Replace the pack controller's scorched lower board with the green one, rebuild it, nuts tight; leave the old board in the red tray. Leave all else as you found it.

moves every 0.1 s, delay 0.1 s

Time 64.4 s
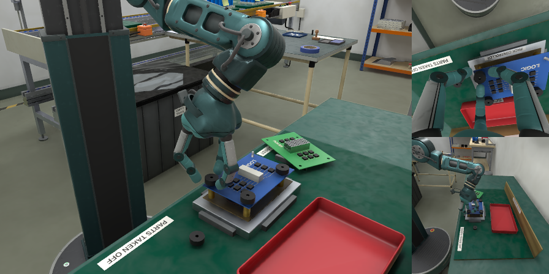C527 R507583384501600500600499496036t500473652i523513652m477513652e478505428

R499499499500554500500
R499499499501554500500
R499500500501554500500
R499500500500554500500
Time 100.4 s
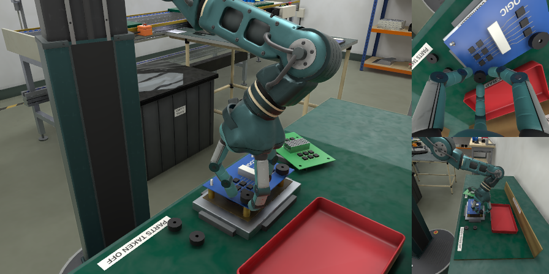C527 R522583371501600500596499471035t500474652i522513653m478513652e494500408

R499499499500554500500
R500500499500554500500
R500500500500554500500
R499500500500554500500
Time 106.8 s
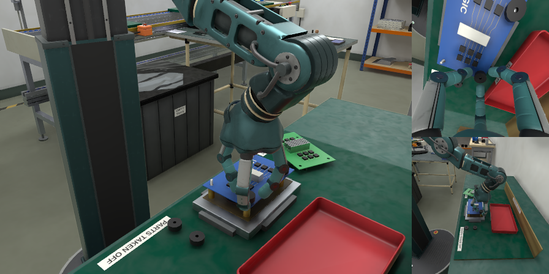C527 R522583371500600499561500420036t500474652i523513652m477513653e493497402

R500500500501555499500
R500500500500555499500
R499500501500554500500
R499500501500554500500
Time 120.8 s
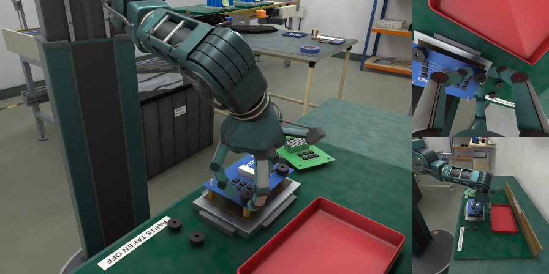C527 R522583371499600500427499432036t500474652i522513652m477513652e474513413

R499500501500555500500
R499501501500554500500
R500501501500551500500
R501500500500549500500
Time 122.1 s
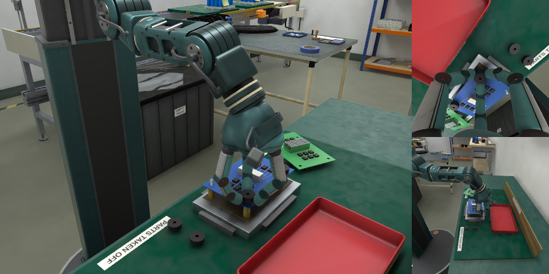C527 R522583371501600500417501556022t500480652i517510652m483510652e464520432

R499499500501455500500
R499499500501449500500t500510496m512493494
R500500499500446500500
R500500499500445499500i486492492
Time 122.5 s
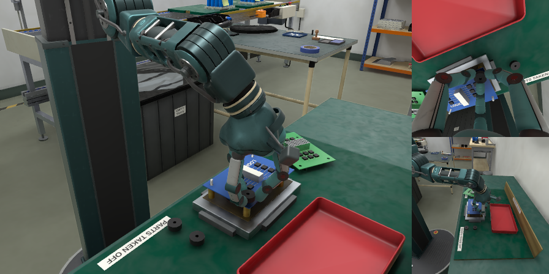C527 R522584371500600500400499509019t500481651i516509651m485508651e467518425

R500499499500445499500
R500500499500445500500
R500500500500445501500
R500499500500445501500
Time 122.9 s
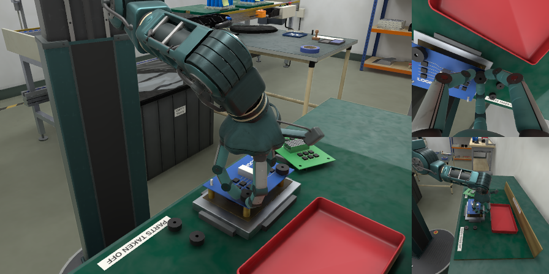C527 R522584371500600500434500425019t500481651i515509651m485509651e474512412

R500500500500445500500
R501500500500446500500
R501499500500446501500
R500499500500445501500
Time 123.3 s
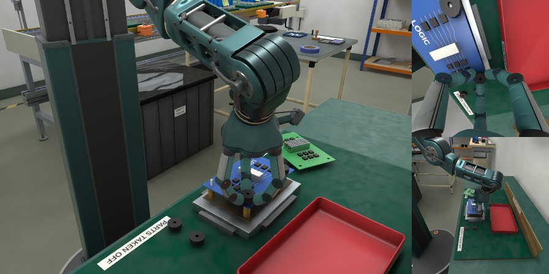C527 R522584371501600500511500401019t500481651i515509651m485509651e486501402

R500500501500445500500
R500500501500445500500
R500500501500445500500
R500500501500445500500
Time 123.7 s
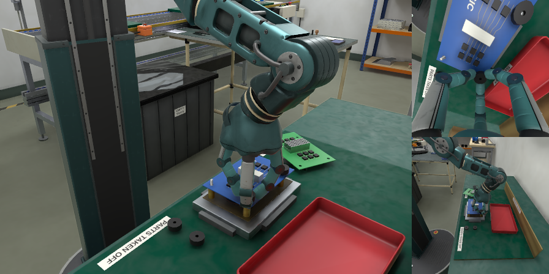C527 R522584371501600500581500442019t500481651i515509651m485509651e494497403

R500500501499445500500
R500500501499446500500
R500500501499445500500
R500500500500445500500
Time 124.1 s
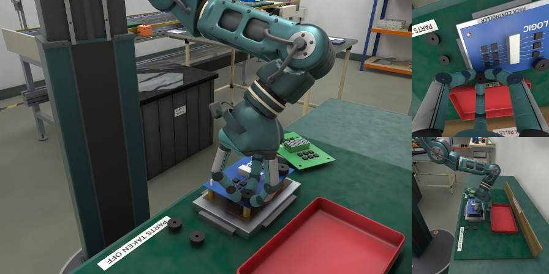C527 R522583371500600500598500521019t500481651i515509651m485509651e490506415

R499500500500445500500
R499501501499445499500
R500501501499446499500
R500500501500446500500
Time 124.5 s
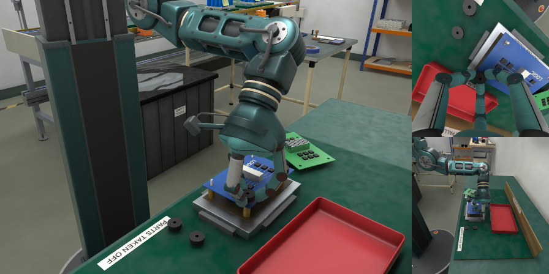C527 R522583371500600500550500587019t500481651i515509651m485509651e479515426

R499500500500446499500
R499501500500449499500
R500500500500455499500
R500498500500473499500
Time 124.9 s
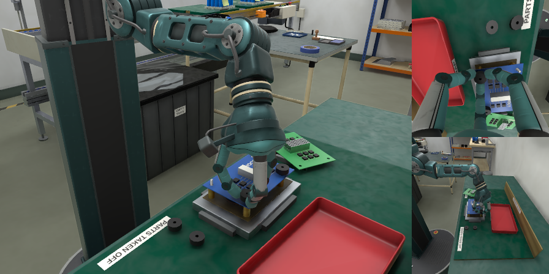C527 R522583371499600500481499598019t500481651i515509651m485509651e468520432

R499497500500490499500
R500497500i487491493
hold
R500499500i487491493
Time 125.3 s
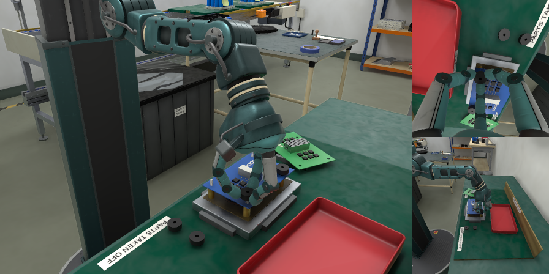C527 R522583371500600500449500586019t500481651i515509651m485509651e466520433

Ri487491492
Ri487491492
Ri487491492
R500499500i487491493
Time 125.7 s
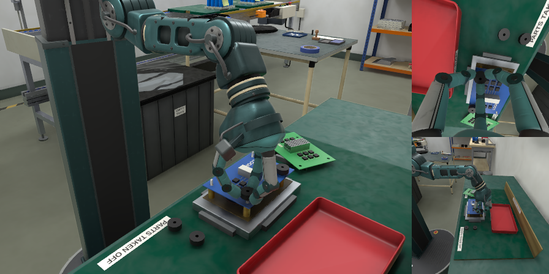C527 R522582371500600500450500586019t500481651i515509651m485509651e466520433

R499492499500502500500i487491493
R497485495500504500500t500511495i487491493
R489487483500506500500i487491493
R481494470500508500500i487491492
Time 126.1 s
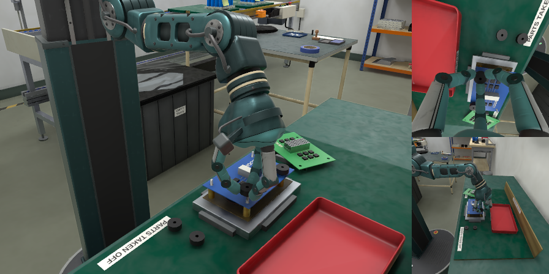C527 R521579370500600500452500588019t500481651i515509651m485509651e466520432

R477500465500508500500i487491492
R478505466500508500500i487491492
R484516474500508500500i487491493
R490526484500508500500i487491493
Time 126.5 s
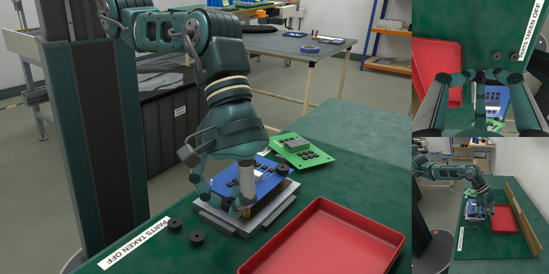C527 R513578358500600500461500592019t500481651i515509651m485509651e467519426

R495531493500508500500i487491493
R499530498499508500500i487491492
R500524501499508500500i487491492
R501516501499507500500i487491492
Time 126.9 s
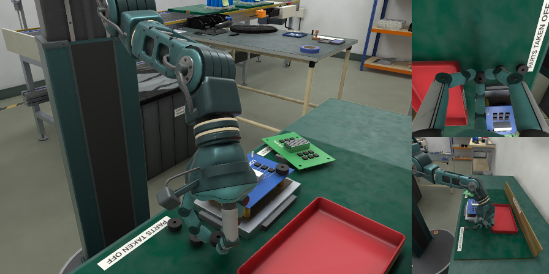C527 R509591352500600501475499597019t500481651i515509651m485509651e469517422

R501507500499504500500i487491493
Ri487491493
Ri487491493
Ri487491493
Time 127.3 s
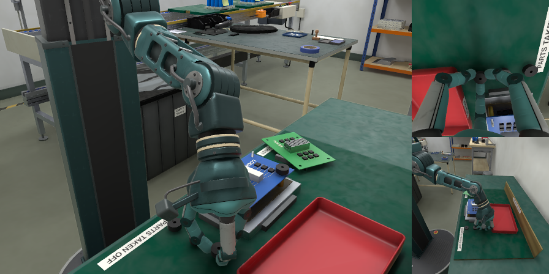C527 R510595352500600500481500598019t500481651i515509651m485509651e470517421

R499501500i487490492
R500503500i487490492
R500505500i487490492
R500504500i487490493
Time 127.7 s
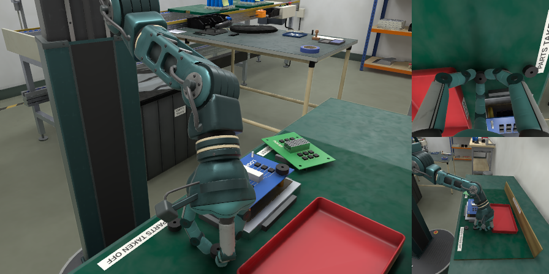C527 R510596352500600500481500598019t500481651i515509651m485509651e470517421

R500503500t500508496i490493494m509495495
R500502500t500503499i497497499m503498499
R500502500t500499500i501500500m499500500
Rt500499500
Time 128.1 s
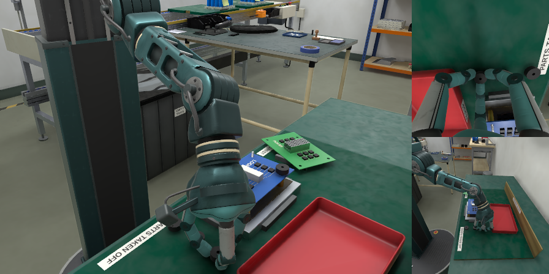C527 R509597352500600500481500598020t500481651i516509651m485509651e470516420

Rt500498500i501501500m499501500
Rt500501500i499500500m501500500
Rt500498500i502501500m498501500
Rt500497500i504502500m497502500
Rt500496499i504502499m496502499
Rt500497500i503502500m496502500
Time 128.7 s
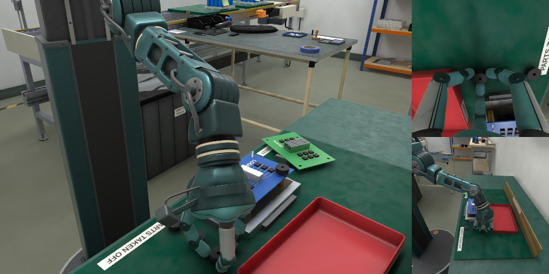C527 R509598352500600500481500598028t500477652i519511652m482511651e470516420

Ri502501501m497502501
Rt500498501i502501501
Rm498501501
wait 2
R500491500501501500500i501501500
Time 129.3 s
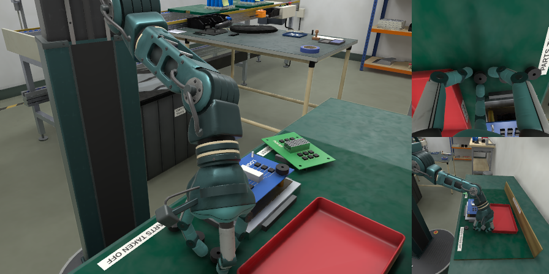C527 R509598352500600500481500598035t500474652i522513652m478513652e470516420

R500482500501504500500
R500478500500510500500
R500476501500515500500
R500474501500517500500
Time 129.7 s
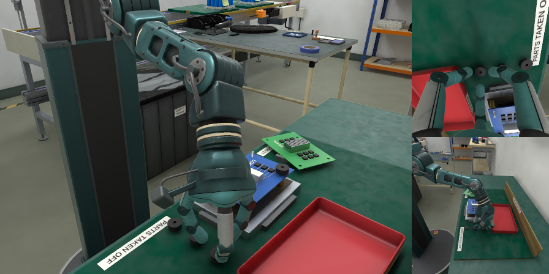C527 R509590352501600500492500600036t500474652i523513652m477513652e470517421

R502474503500517501500
R509479511500518501500
R515486519500518500500
R520493527501517500500
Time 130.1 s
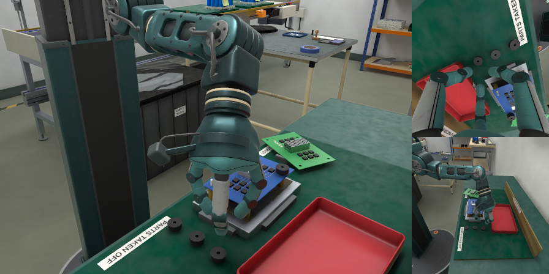C527 R511580354500600500515500599036t500474652i523514652m477513652e472517423

R524498532501517500500
R526501534500518501500
R526502535500518501500
R527501535501518500500
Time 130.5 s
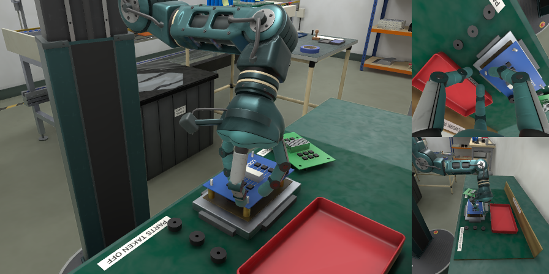C527 R523579370500600499544501590036t500474652i523514652m477513652e477516426

R526501535501518500500
R525501533501517500500
R523501530501517500500
R520501526501518499500
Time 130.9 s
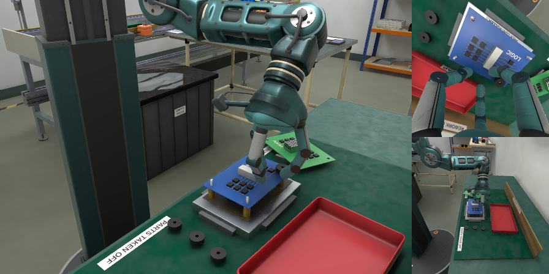C527 R534579385500600500567500575036t500474652i523514652m477513652e487513428

R516500520500518499500
R510500514500518500500
R506500509501516500500
R503500504501510500500
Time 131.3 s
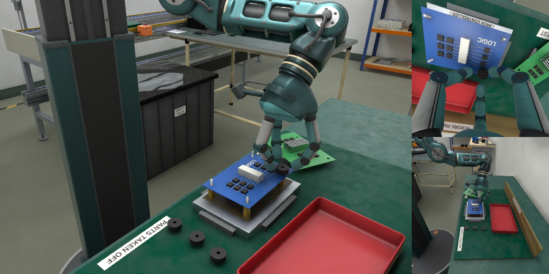C527 R540580393500600499584500554036t500474652i523514652m477513652e495508428

R501500501
R501500500
hold
hold
hold
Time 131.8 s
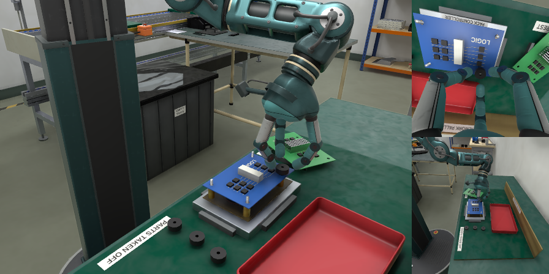C527 R541580393500600500587500549036t500474652i523514652m477513652e497507427

R500500500
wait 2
R500504500
R500507500
R500507500
R500506500500503500500
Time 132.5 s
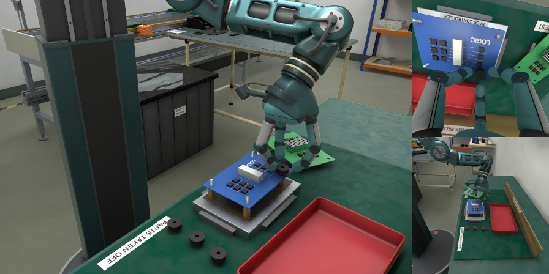C527 R541581393500600500587500549036t500474652i523514652m477513652e498506427

R500504499500520500500
R500502499500535500500t500502500i498499500m502499500
R500501499500526500500t500505500i493496500m504498500
R500502500i492495500
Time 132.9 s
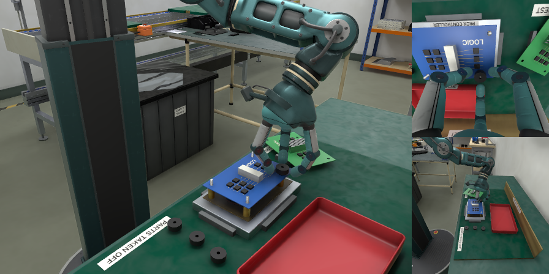C527 R541583393500600500597500523036t500474652i523513652m478513652e502502423

Rt500505500i496498500m504498500
R499500500500500500500t500505500i496498500m504498500
R499500500m504498500
Rt500503499i495497498m505497498
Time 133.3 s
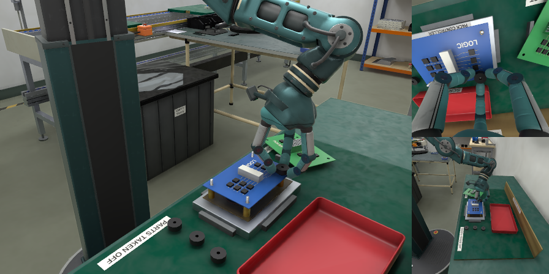C527 R541584393500600500599500515024t500480652i517510652m482510652e503501422

Rt500512494i483490491m516491491
Rt500521488i473485481m526485482
R500500500t500522487i471483479m528484480
Rt500522487i471483478
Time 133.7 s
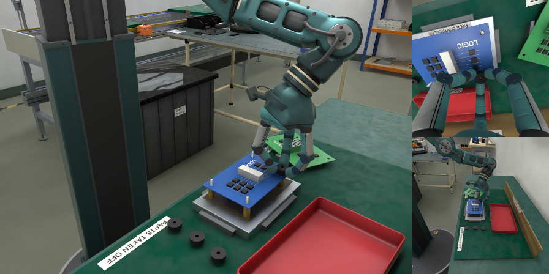C527 R541584393500600500599500515019t500483652i515509652m484509651e503501422

hold
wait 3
R501499500
hold
hold
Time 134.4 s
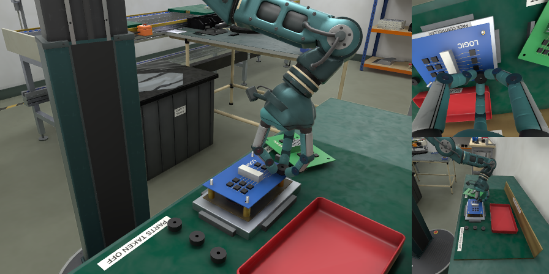C527 R541584393500600500599500515018t500483651i515509652m485509651e503501422

R501498500500483500500
R501499500500465500500
R501499501500459500500
R500499501500459499500
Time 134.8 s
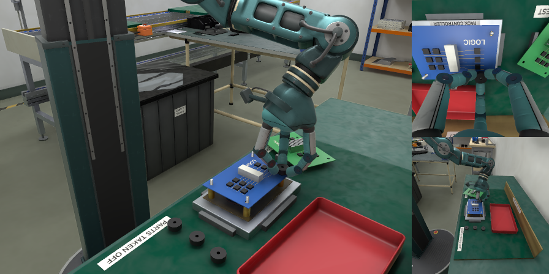C527 R541584393500600500592500540018t500483651i515509652m485509651e500504425

R500499501500458499500
R500499501499461500500
R500499501499476500500
hold
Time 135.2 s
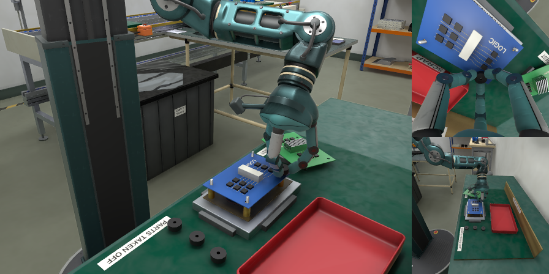C527 R541584393500600501553500585018t500483651i515509652m485509651e490512432

hold
R500499501500500500500
Rt500516492i477486485m521488487
R500498501t500506498i492495496m508496497
Rt500499500i501500500m499500500
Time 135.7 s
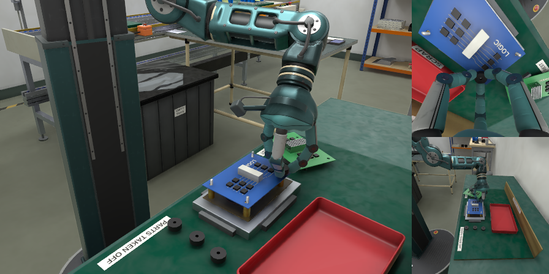C527 R541584393500600500546500589018t500483651i515509652m485509651e489513432

hold
Rt500499499i501501499m499501499
Rt500499499i501501499m499501499
Rt500495500i505503500m496502500
Rt500494500m495503500
Rt500495501m496502501
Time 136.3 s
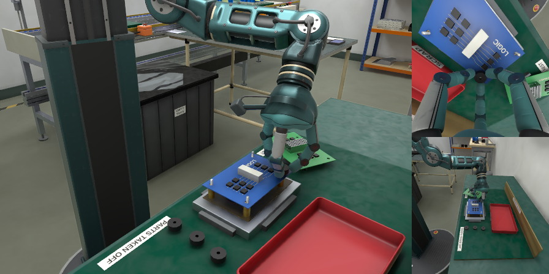C527 R541584393500600500546500589024t500479651i518510652m482510651e489513432

Rm497502501
Ri501501500
R500499500500501500500
R500497500500506500500
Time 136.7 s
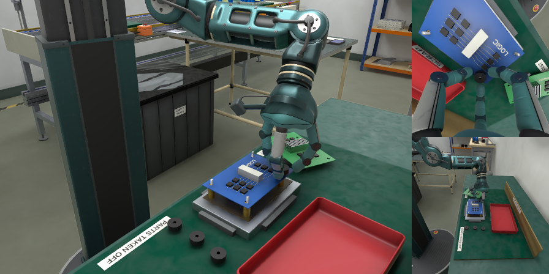C527 R541583393500600500546500589035t500474652i522513652m477513652e489513432

R500498500500524500500
R500500500500542500500
R500500499500549500500
R500499499500551500500t500503500i498499500m502499500
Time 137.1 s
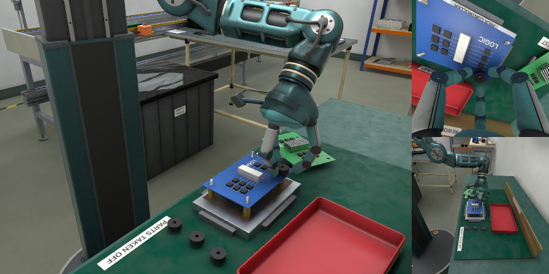C527 R541583394501600500574500568036t500474652i523513652m477513652e494509430

R500499499500551500500t500505500i496498500m504498500
R500499499501547501500t500505500
R499499499501529501500t500505500i496498500m504498500
R500499499500510500500t500504500i496498500m504498500
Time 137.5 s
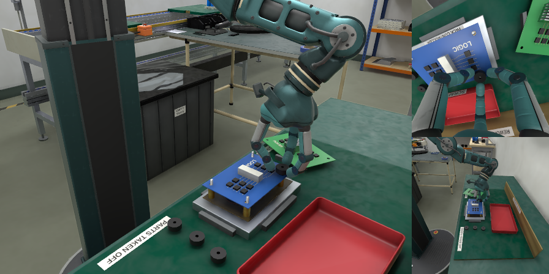C527 R541583393500600500600500494028t500479652i519511652m480511652e504499420

Rt500502499i497498499m504498499
R500500501500500500500t500506497i492495496m508495496
Rt500507496i491495495m509495495
R500500500500496500500t500506497i492496496m508496496
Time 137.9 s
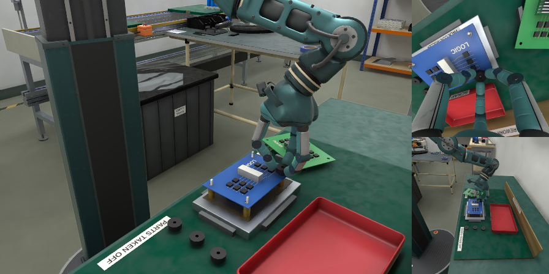C527 R541583393500600500599500490020t500482651i516509651m484509652e505498419

R500500500500477500500t500506498
R500500500500457499500t500503499i496498498m504497498
R500500500500447499500
R500500500499445500500
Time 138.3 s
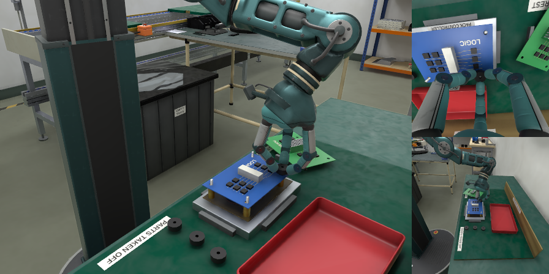C527 R541583393501600501594499533020t500482651i516509651m485509651e502502423

R500500500499446500500
R500500500500446500500
R500500500500446500500
R500500500499446499500
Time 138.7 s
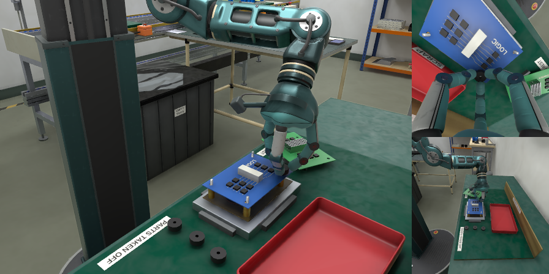C527 R541583393500600501539499592020t500482651i516509651m485509651e489512432

R499500501499446499500
R499500500500446500500t500503499i496498499m503498499
R500501500500448500500t500501500i499499500m501499500
R500501500500452499500t500499500i501500500m499500500
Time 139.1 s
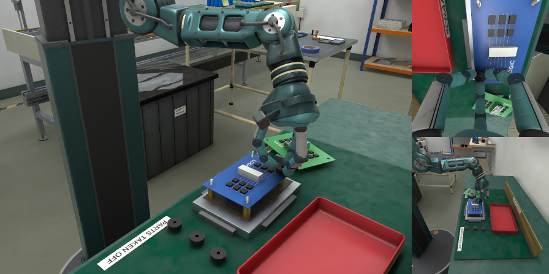C527 R541583393499600501460499592020t500482651i516509651m484509652e476519436

R500500500500468499500i501501500
R500500500500489500500t500498500i502501500m498501500
R500501500500514500500t500497500i502501500m498501500
R500501500500536500500t500496500i503502500m497502500
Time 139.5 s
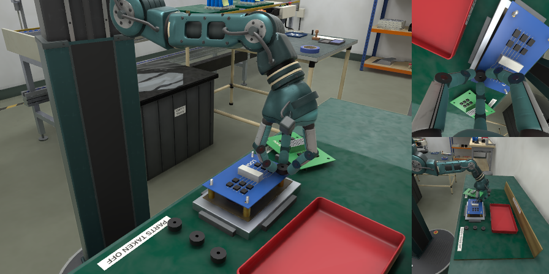C527 R541583393500600500431500573024t500480652i518510652m483510652e470520437

R500500500500548500500t500495500i503502500m496502500
R500499500500552500500i503502500m496502500
R500500500500554500500t500497501i502501501m497502501
R501500500500554501500i502501501
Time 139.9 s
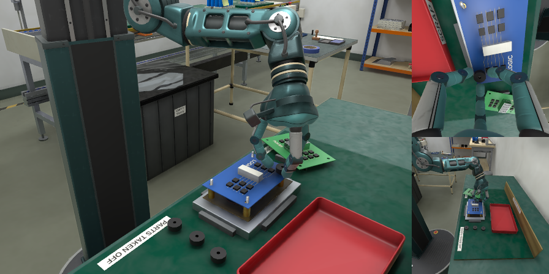C527 R541583393500600501486500599032t500475652i521512652m479512652e477518436

R502500500500554501500
R501500500500554500500
R500500500500554500500
R500499499501554500500
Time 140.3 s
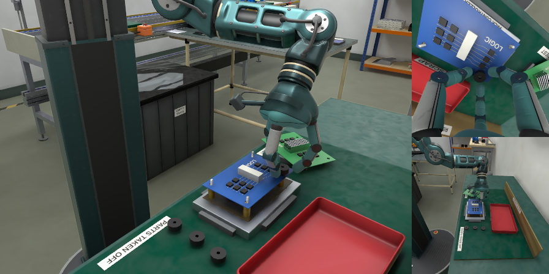C527 R541583394501600500571500570036t500474653i523513653m478513653e492511431

R500499499501554500500
R500499499500554501500
R500500499500554501500
R500500499500554500500
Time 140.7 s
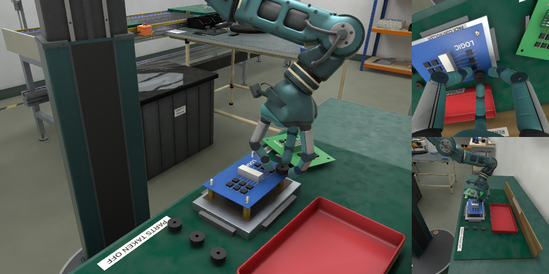C527 R541583394500600500600500506036t500474653i523513653m478513653e503500422

R499500499501554500500
R499499499501553500500
R500499500500553500500
R499500500500554500500
